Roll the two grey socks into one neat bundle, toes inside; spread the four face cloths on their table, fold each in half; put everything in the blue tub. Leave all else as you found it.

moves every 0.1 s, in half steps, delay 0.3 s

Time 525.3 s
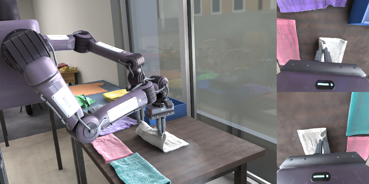C514 R516619523500600500411500455004e448581466 L494619564500600500590500544008e430519587

R525520510 L522520511
R523524509 L520524510
R521526508 L521526508
R520530510 L519532509
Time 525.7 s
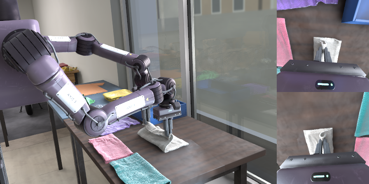C514 R523622527500600500411500455004e453577469 L501622567500600500590500544008e434522581

R519532509 L517532507
R509518504 L509518504
hold
hold
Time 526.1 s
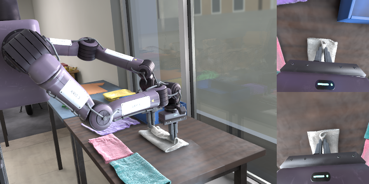C514 R528628529500600500411500455004e458573471 L506628570500600500590500544008e438528572

hold
hold
hold
L493498500
